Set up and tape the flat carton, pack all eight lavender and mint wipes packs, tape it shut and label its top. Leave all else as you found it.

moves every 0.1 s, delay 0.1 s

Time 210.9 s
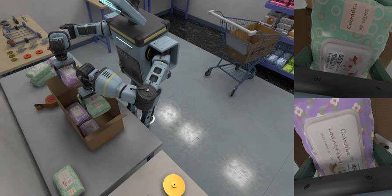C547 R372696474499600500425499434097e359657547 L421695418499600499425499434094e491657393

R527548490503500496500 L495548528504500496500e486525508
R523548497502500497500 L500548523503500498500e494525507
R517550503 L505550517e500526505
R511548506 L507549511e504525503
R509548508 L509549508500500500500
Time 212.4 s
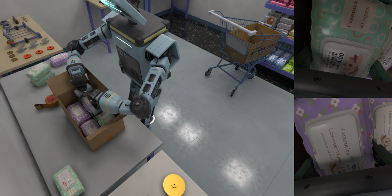C547 R389751475506600504425507434097e366683546 L424751434505600504425506434094e490683399

hold
hold
hold
hold
hold
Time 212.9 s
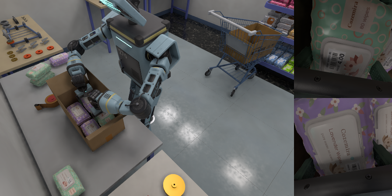C547 R389750474505600504425507434097e365682546 L424751434505600505425506434094e490683399

hold
hold
hold
hold
hold
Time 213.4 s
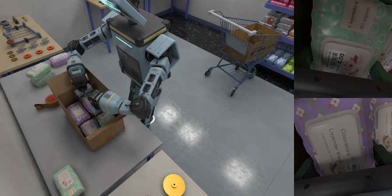C547 R389750474505600504425507434097e365682546 L423750434505600505425506434094e490683399

hold
hold
hold
hold
hold
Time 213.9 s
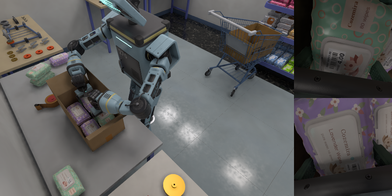C547 R389750474505600504425507434097e365682546 L423750434505600505425506434094e490683399

hold
hold
hold
hold
hold
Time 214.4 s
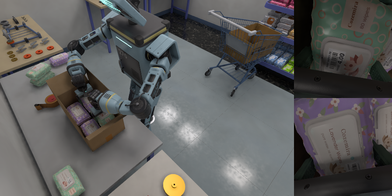C547 R389750474505600504425507434097e365682546 L423751434505600505425506434094e490683399

hold
hold
hold
hold
hold
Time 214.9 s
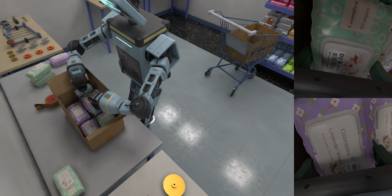C547 R389750474505600504425507434097e365682546 L423751434505600505425506434094e490683399

hold
hold
hold
hold
hold
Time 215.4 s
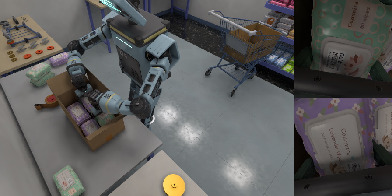C547 R389750474505600504425507434097e365682546 L423751434505600505425506434094e490683399

hold
hold
hold
hold
hold
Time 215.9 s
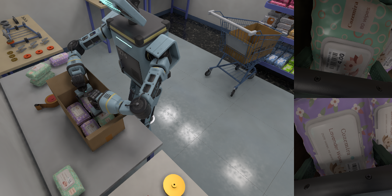C547 R389750474505600504425507434097e365682546 L423751434505600505425506434094e490683399

hold
hold
hold
hold
hold
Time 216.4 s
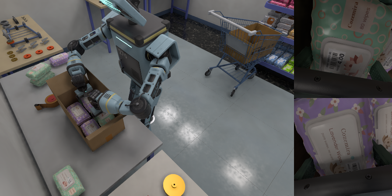C547 R389750474505600504425507434097e365682546 L423751434505600505425506434094e490683399

hold
hold
hold
hold
hold
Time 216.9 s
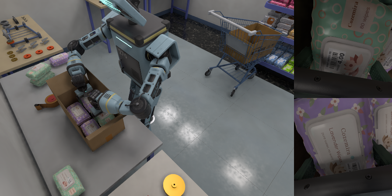C547 R389750474505600504425507434097e365682546 L423751434505600505425506434094e490683399

hold
hold
hold
hold
hold
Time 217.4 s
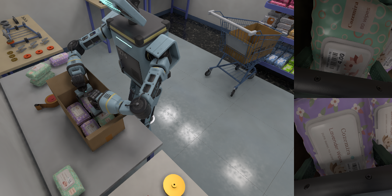C547 R389750474505600504425507434097e365682546 L423751434505600505425506434094e490683399

hold
hold
hold
hold
hold
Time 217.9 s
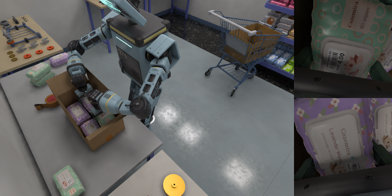C547 R389750474505600504425507434097e365682546 L423751434505600505425506434094e490683399

hold
hold
hold
hold
hold
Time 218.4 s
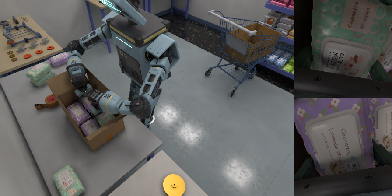C547 R389750474505600504425507434097e365682546 L423751434505600505425506434094e490683399

hold
hold
hold
hold
hold
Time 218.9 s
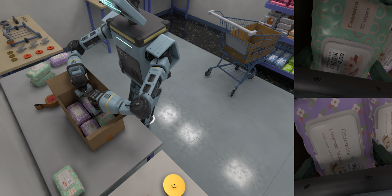C547 R389750474506600504425507434097e365682546 L423751434505600505425506434094e490683399

hold
hold
hold
hold
hold
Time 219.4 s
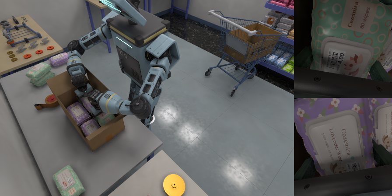C547 R389750474505600504425507434097e365682546 L423751434505600505425506434094e490683399

hold
hold
hold
hold
hold
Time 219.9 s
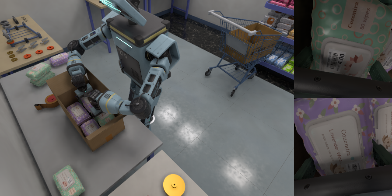C547 R389750474506600504425507434097e365682546 L423751434505600505425506434094e490683399

Le499495499
Le496486497
L500498501e492477495
Le491474495
Le490474497
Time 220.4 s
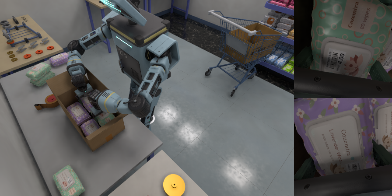C547 R389750474506600504425507434097e366682545 L424751434505600504425506434094e487675397

Le489473498
Le489474500
Le489475501
Le488473503
L501499500e489479503
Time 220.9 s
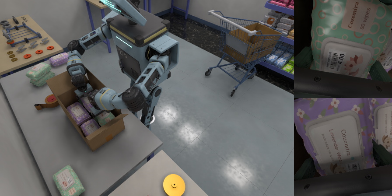C547 R389750474505600504425507434097e366682546 L424751434504600505425506434094e481661398

Le495489502
hold
hold
hold
hold
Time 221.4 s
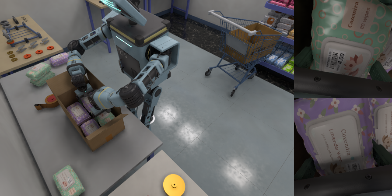C547 R389750474506600504425507434097e366682546 L424751434505600505425506434094e480658398

hold
Re496488496
Re493477492
Re494473491
R500498499e496473490
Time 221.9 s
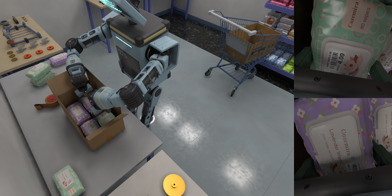C547 R389750474505600504425507434097e364675543 L424751434504600505425506434094e480658398

Re497473490
Re498474490
Re500474489
Re501474488
Re502477489
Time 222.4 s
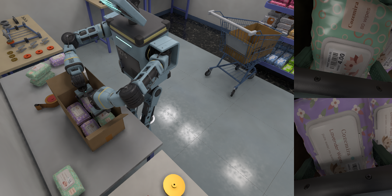C547 R389750474505600504425507435097e363660537 L423750434504600505425506434094e480658398

hold
hold
hold
hold
hold
hold
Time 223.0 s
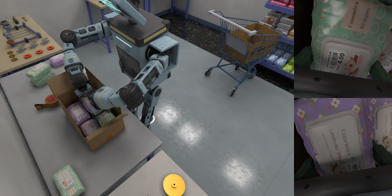C547 R389750474506600504425507435097e363658536 L424750434504600505425506434094e480658398

R501511501503500497513 L501512501503500497516
R501522502505500494500 L503524502505500494500
R502525502505500495500 L504527502505500493500
R501521502503500497500 L502522501503500496500
R502521503e504512494 L503522501e495512505
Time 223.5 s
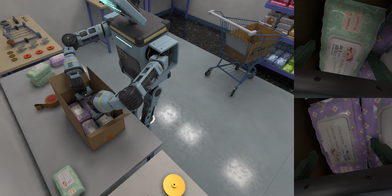C547 R389758475512599510425516435110e365665533 L424759434512599510426516435110e477666401

R503522503 L505523502
R502523504 L504523502
R502525504502500499500 L504523501501500498500
R501520503 L503518500
R499515502
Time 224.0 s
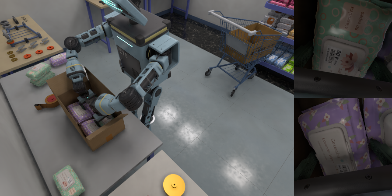C547 R391766476512599510425516435109e367669532 L426767436510599510425514435108e476670402

hold
hold
hold
hold
hold
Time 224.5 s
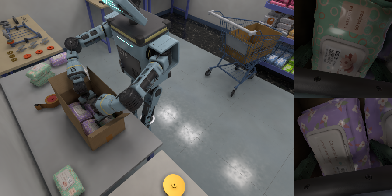C547 R391766476512599510425516435109e367669532 L426768436510599509425513435108e476670402

hold
hold
hold
hold
hold
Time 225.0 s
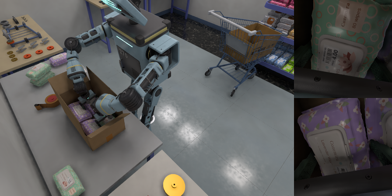C547 R391766476512599510425516435109e367669532 L426768437510599509425514435108e476670402

hold
hold
L500509495
hold
hold
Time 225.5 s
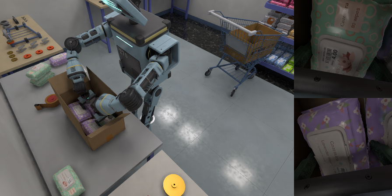C547 R391766476512599510425516436109e367669532 L426768437510599510425514435108e476670402

R496497497 L498493493
R495482496 L495477491
R494473494e496481503 L494468490e502480496
R495468495e497479503 L496464493e502477496
R495456495e496473505 L495451493e505471495
